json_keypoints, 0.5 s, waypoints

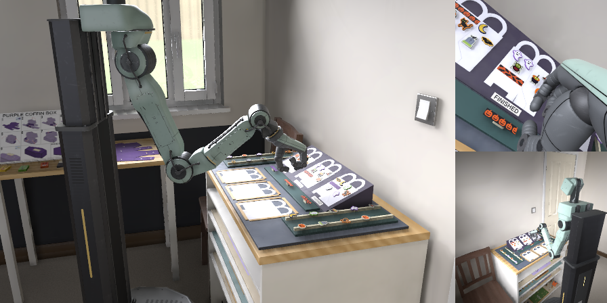R 622 31 82, 5 1 -100, 95 31 5, 7, tips 22 37 129, 24 75 131, 8 53 90, -14 49 80. Base. Camera 495 -1429 619, -7 95 -30, 100 7 -2
{"arm": {"points": [616.7, 29.2, 201.8, 609.6, 26.5, 81.3, 635.3, 35.0, 82.6], "thumb": [22.0, 37.5, 129.1], "index": [23.9, 74.8, 130.9], "middle": [8.0, 52.6, 89.5], "ring": [-13.5, 48.7, 79.8]}, "base": [0.0, 0.0, 0.000]}

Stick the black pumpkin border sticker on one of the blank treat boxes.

{"arm": {"points": [616.1, 28.6, 142.5, 609.0, 27.0, 22.0, 634.6, 35.4, 23.4], "middle": [7.9, 52.6, 89.7], "ring": [-13.5, 48.2, 80.3]}, "base": [0.1, 0.0, 0.000]}
